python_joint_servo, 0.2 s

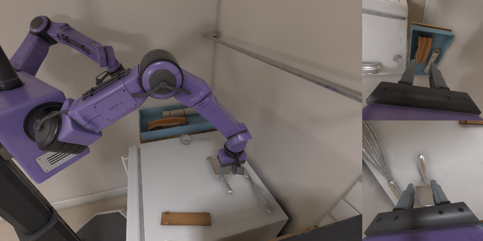R joints 133 36 -24 84 12 -47 -77, 450 -565 72, 5 5 -100, -73 68 0, 44. L joints 132 11 73 108 -52 -84 76, 432 -53 299, 42 -2 -91, 59 77 25, 36. Torso joints 814. Base. Camera -17 -690 644, 65 50 -57, 60 -80 -2
right.servo_j([2.329, 0.629, -0.424, 1.462, 0.210, -0.812, -1.345])
right.gripper.move(0.044)
left.servo_j([2.311, 0.188, 1.272, 1.878, -0.913, -1.473, 1.333])
left.gripper.move(0.036)
torso.move(0.814)
base.move(0.000, 0.000, 0.000)

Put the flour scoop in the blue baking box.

right.servo_j([2.315, 0.643, -0.416, 1.480, 0.192, -0.774, -1.378])
right.gripper.move(0.041)
